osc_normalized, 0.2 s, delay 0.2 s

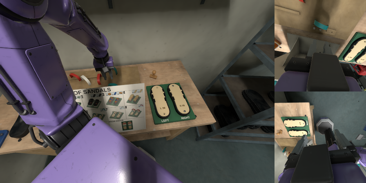R 420 -260 449, 0 0 -100, -62 -78 0, 94. L 360 417 200, 0 0 -100, 70 -71 0, 27. Base. Head 34 55. Camera 109 40 649, 47 32 -82, 56 -83 0

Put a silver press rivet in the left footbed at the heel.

[0.000, 0.000, 0.000, 0.000, 0.000, 0.000, -1.00, 0.000, -0.001, -0.141, -0.001, 0.000, -0.074, 0.43, 0.000, 0.000, 0.000, 0.000, 0.000]
